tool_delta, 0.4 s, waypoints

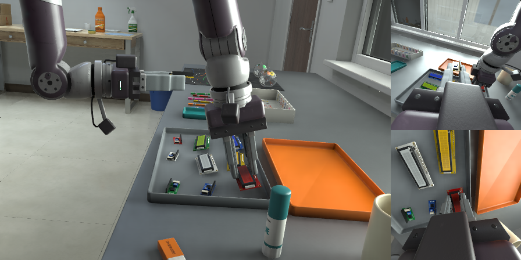R 103 264 589, 25 97 1, 97 -25 6, 23. L -26 134 682, 98 0 22, 22 -1 -98, 18. Camera 1105, 2 32 95, 100 -7 0

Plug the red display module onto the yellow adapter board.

R517504410508493549477 L500500499500500500482
